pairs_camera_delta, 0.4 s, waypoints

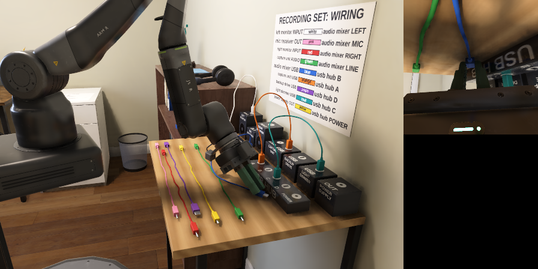R 144 138 724, 53 83 -19, 64 -25 72, 15. Base. Camera 1153, 0 -94 -34

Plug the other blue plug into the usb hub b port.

position x=-19 y=-40 z=-90 rotation rx=+11.3 ry=+1.7 rz=+25.2 grip=-15 | base forward=+0 left=+0 turn_left=+0.0
